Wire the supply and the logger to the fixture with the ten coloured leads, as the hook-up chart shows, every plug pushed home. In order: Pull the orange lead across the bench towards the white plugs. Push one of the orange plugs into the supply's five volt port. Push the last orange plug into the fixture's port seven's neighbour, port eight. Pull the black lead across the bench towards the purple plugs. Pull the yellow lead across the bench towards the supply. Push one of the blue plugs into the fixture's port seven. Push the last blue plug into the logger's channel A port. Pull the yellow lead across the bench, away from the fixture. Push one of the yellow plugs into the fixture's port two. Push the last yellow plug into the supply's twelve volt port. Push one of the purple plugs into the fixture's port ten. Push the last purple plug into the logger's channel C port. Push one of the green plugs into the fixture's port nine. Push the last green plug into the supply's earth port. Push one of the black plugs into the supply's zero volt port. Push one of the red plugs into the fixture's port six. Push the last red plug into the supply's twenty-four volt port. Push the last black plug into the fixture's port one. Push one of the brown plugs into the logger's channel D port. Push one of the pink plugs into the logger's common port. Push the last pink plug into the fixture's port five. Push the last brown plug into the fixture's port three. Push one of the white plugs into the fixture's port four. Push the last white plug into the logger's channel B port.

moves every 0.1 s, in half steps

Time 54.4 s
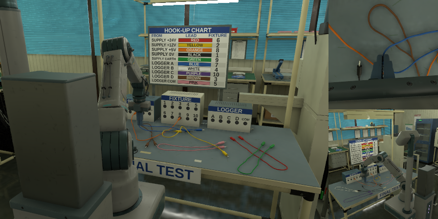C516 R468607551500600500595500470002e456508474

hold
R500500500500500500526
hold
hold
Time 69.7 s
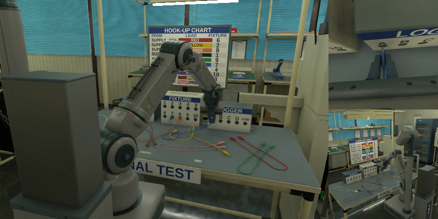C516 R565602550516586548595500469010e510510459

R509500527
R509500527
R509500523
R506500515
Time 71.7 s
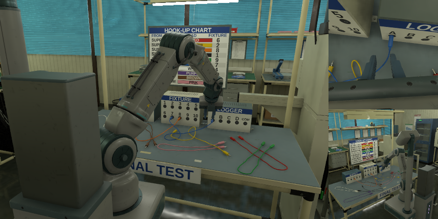C516 R557594541503588547600500494028e511504449

R445506458487430498500
R445506458487428498500
R447506457486430496500
R446506460488430495500
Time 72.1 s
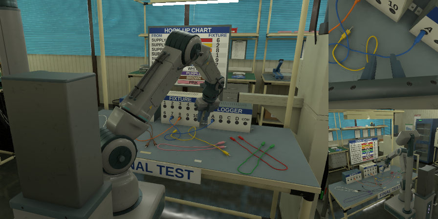C516 R546595533484592535590500543028e515503444

R446506460489430493500e495496499
R445506458491430492500
R444506459492430491500
R445506458491430489500
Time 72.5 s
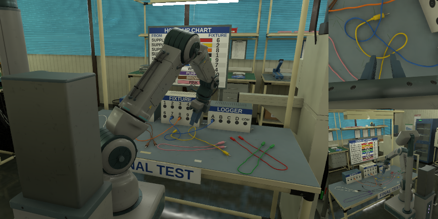C516 R535596524476595518558499581028e513502443

R448508458493430488500
R447510461496432489500
R460524468498448492500
R475536480499466494500
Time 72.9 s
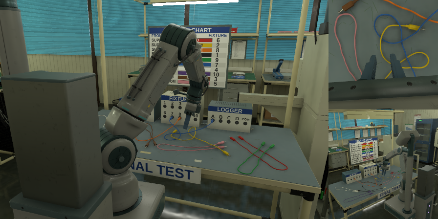C516 R525599516478598504516500599028e510499442

R488528491
hold
R502500499500500500500
hold
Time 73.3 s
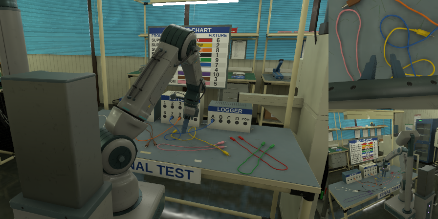C516 R523603515479598502509500600028e510500443

R499504503500500500487
R498524501500502500500
R499548503498504501500
R499558503
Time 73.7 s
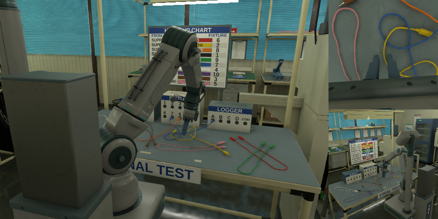C516 R523607515479598502510500599015e512502445

R499550503500502500500
R499528498
R499510498
hold
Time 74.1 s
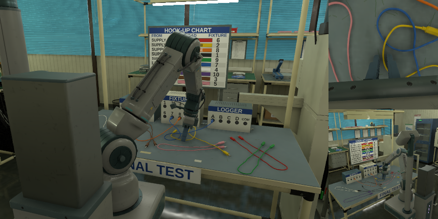C516 R523614515479598502511500599015e514505447

R500500500500500500485
hold
hold
hold
